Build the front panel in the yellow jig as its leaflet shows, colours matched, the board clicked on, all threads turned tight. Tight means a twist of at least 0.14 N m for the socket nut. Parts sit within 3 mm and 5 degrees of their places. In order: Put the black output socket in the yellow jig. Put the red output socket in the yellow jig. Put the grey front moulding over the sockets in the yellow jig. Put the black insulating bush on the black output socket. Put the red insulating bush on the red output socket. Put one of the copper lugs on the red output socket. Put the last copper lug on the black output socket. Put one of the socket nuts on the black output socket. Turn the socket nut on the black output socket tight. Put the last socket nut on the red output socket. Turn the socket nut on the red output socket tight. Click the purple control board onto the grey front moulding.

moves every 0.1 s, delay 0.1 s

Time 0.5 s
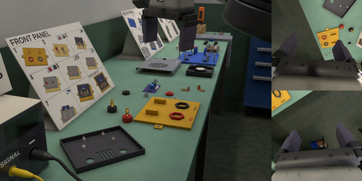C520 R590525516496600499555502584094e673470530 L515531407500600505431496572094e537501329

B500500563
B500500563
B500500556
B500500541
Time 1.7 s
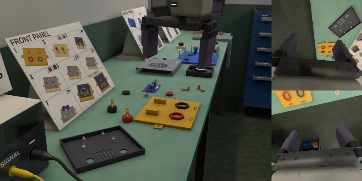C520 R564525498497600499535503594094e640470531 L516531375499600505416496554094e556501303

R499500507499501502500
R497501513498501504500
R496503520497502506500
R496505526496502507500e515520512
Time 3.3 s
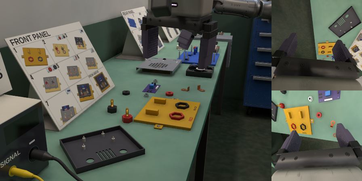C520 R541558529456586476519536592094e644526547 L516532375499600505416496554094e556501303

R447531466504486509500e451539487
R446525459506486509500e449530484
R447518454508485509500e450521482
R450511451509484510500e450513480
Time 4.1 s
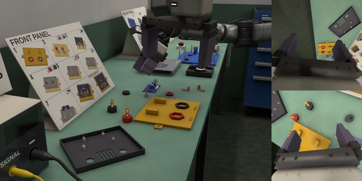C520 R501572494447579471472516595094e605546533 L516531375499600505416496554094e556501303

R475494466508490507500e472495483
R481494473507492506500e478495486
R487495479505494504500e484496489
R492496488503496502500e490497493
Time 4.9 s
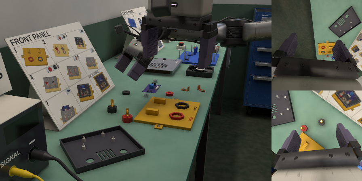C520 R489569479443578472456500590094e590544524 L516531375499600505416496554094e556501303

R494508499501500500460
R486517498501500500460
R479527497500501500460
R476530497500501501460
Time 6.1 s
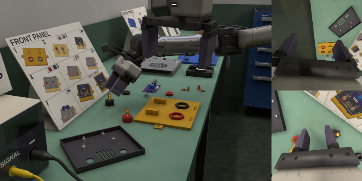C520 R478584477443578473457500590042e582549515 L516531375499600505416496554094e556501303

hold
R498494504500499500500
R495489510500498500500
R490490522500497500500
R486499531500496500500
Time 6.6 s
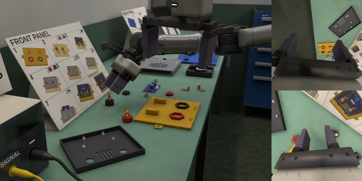C520 R477581480444578472455500589042e581548514 L516531375499600505416496554094e556501302

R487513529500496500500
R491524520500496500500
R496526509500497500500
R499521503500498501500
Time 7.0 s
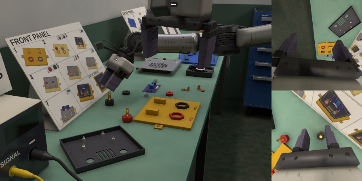C520 R472585490445578469451500587042e579549511 L516531375499600505416496554094e556501303

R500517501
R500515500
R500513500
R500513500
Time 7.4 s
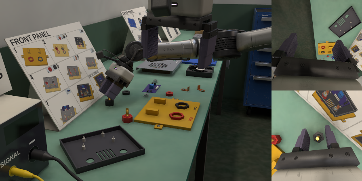C520 R472593491445577468449500586042e579552509 L516531375499600505416496554094e556501303

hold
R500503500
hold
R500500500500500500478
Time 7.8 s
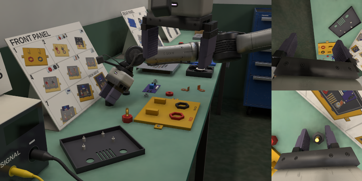C520 R472597490445577468449500586042e578554508 L516531375499600505416496554094e556501303

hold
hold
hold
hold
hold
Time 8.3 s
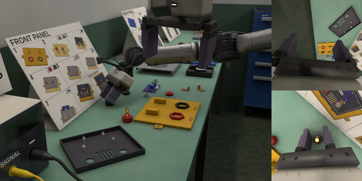C520 R472597490445577468449500586030e579554508 L516531375499600505416496554094e556501303

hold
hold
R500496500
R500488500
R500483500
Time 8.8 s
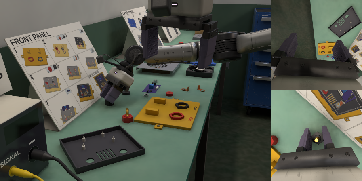C520 R472596490445577468449500586029e579554509 L516531375499600505416496554094e556501303

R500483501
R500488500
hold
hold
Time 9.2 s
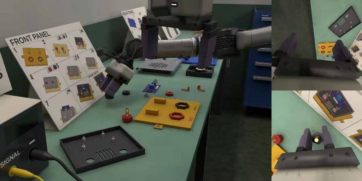C520 R472590490445577468449500586029e579551510 L516531375499600505416496554094e556501303

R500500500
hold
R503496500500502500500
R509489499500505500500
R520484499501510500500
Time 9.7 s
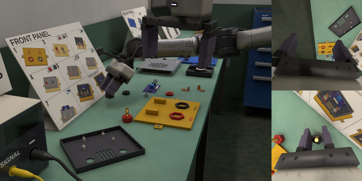C520 R473588490445577469451500587029e579551511 L516531375499600505416496554094e556501303

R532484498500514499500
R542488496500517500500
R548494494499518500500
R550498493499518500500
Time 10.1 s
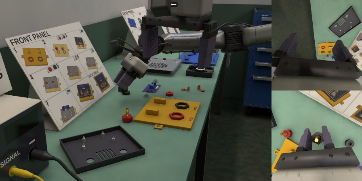C520 R486583489439577481469499595029e590548523 L516531375499600505416496554094e556501303

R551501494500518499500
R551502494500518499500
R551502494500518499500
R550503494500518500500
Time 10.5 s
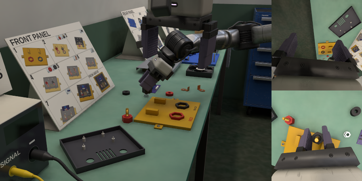C520 R507583487437577497494500600029e603548532 L516531375499600505416496554094e556501302

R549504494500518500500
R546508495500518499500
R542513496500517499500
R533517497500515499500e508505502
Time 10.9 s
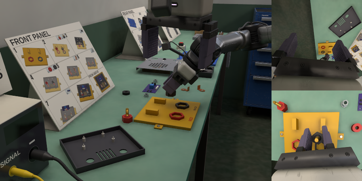C520 R527585485438577513519500598029e613549537 L516531375499600505416496554094e556501302

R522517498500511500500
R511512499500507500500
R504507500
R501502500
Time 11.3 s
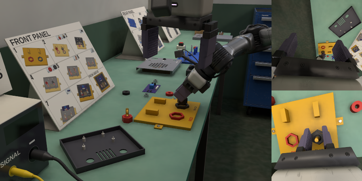C520 R535591484440577521533500594029e615551537 L516531375499600505416496554094e556501303

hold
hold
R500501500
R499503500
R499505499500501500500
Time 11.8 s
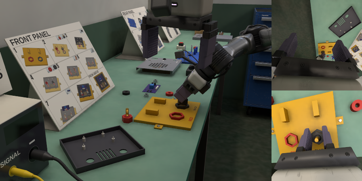C520 R535591484440577521533500594029e615551537 L516531375499600505416496554094e556501303

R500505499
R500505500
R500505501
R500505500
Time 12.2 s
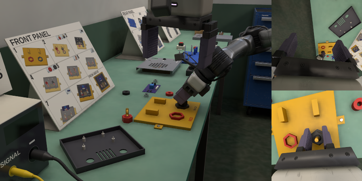C520 R535593484440577522534500594029e615552536 L516531375499600505416496554094e556501303

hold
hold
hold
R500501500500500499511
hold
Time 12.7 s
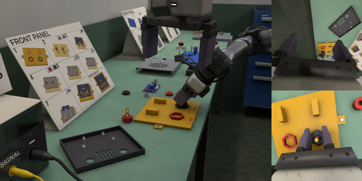C520 R535594484440577522534500594029e615553536 L516531375499600505416496554094e556501303

hold
hold
hold
hold
R500494500
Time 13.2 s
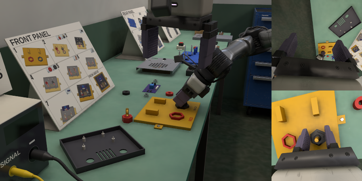C520 R535594484441578522534499594040e615553536 L516531375499600505416496554094e556501303

R500484500
R495474497500498501503
R485468492500497500500
R472471485500496500500
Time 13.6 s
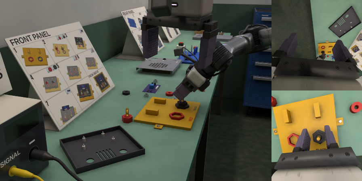C520 R534587483440577521532500595040e614551536 L516531375499600505416496554094e556501303

R461480478499496500500
R455491475500496500500e460505476
R454497474500496500500
R454500475500496500500
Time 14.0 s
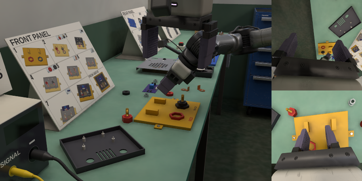C520 R518580474440578517527500596043e601552529 L516531375499600505416496554094e556501303

R454501475500496500500
R455502475500497500500
R458503476500497500500
R466507481500497500500
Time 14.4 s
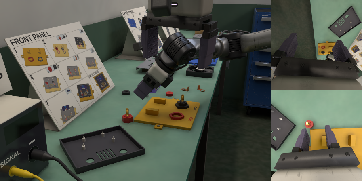C520 R500580464440579514522500597043e586554517 L516531375499600505416496554094e556501303

R477510488500497500500
R488510494
hold
hold
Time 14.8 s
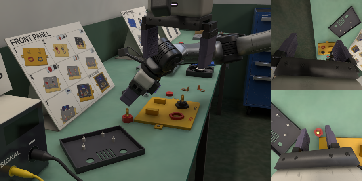C520 R491584459440579512519500598043e579555508 L516531375499600505416496554094e556501303

hold
R500501500
hold
hold
R500501500
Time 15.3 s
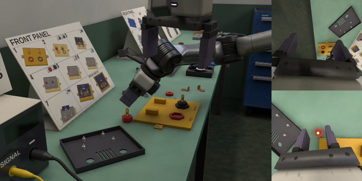C520 R491584459439579512519500598043e579556508 L516531375499600505416496554094e556501303

hold
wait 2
R498508501
R495516502
R493524502
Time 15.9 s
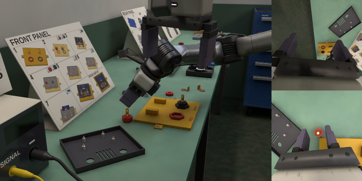C520 R491585459439578512519500598043e579556508 L516531375499600505416496554094e556501303

R493524501500500501500
R496522500
R499517500
hold
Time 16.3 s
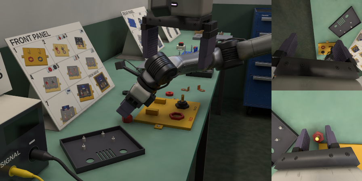C520 R488595460439578512519500598043e580560506 L516531375499600505416496554094e556501303

R500503501
hold
R500500500500500500477
hold
hold
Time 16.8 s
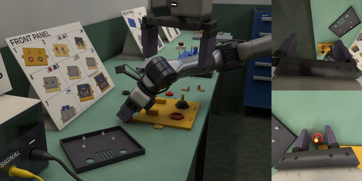C520 R488597460439578512519500598043e580561506 L516531375499600505416496554094e556501303

hold
hold
hold
hold
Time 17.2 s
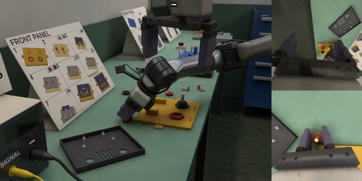C520 R488597460439578512519500598029e580561506 L516531375499600505416496554094e556501303

hold
R500496500
R500488500
R499483501
R499483501
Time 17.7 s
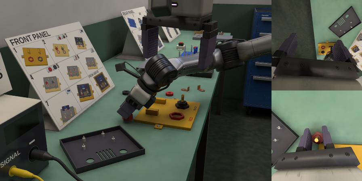C520 R488594460439578512519500598029e580560506 L516531375499600505416496554094e556501303

R500488500e498491503
R501494500
R500498500
hold
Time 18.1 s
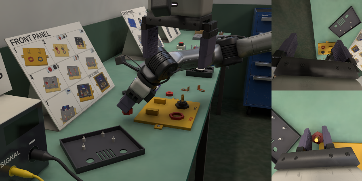C520 R488590460439578512519500598029e579557507 L516531375499600505416496554094e556501303

hold
hold
hold
R500499500
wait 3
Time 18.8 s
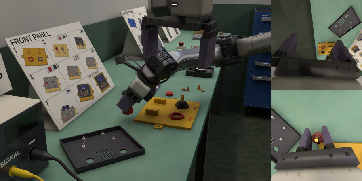C520 R488589460439578512519500598029e579557507 L516531375499600505416496554094e556501303

R506493501500501500500
R513487501500502500500
R526483502500503500500
R536486503500504499500
R544491503500504499500
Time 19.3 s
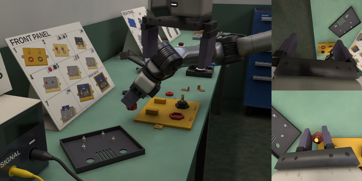C520 R495584460439578514522500598029e583556512 L516531375499600505416496554094e556501302

R547497503500504500500
R547503503500505500500
R545508503500505499500
R541513503500504499500
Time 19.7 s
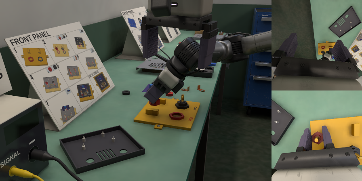C520 R512583461440578517527500596029e589557518 L516531375499600505416496554094e556501303

R535516503500504500500
R525517502500503500500
R515515501
R506509500500501499500
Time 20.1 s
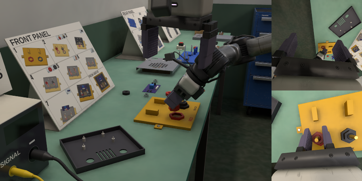C520 R526589463441578520532500595029e596560522 L516531375499600505416496554094e556501303

hold
hold
hold
R500501500
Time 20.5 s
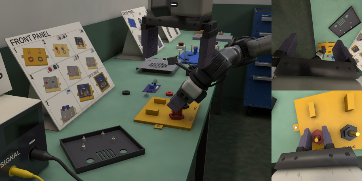C520 R528591463442578521533500594029e597561523 L516531375499600505416496554094e556501302

R500503500
R500505499e500499501
R500505499500500501500
R499505500
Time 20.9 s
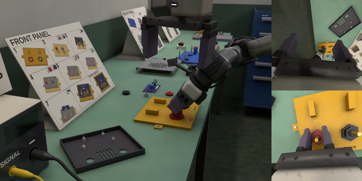C520 R528592462442578521533500594029e597561523 L516531375499600505416496554094e556501303

R500505501
R500505500
R500504500
hold
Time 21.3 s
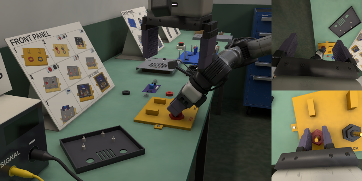C520 R528594463441578521533500594029e598562523 L516531375499600505416496554094e556501303

hold
R500500500500500500511
hold
hold
hold
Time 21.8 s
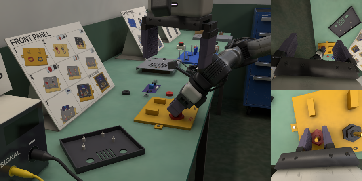C520 R528594463441578521533500594034e598562522 L516531375499600505416496554094e556501303

hold
hold
R499494500
R497483499500499500500
R487474494500496500478
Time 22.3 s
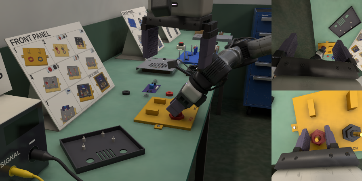C520 R527593463441578521533500594040e598562522 L516531375499600505416496554094e556501303

R472472487500491500500
R459476481500486500500
R452485478500482501500
R451493477500480501500
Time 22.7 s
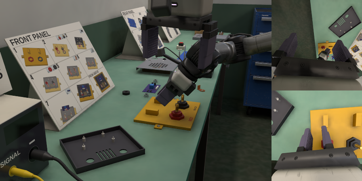C520 R513582456438578510516500599018e588557517 L516531375499600505416496554094e556501303

R452498477500480501500e477492481
R452499477499480501500
R452500477499479501500
R452501477500479501500
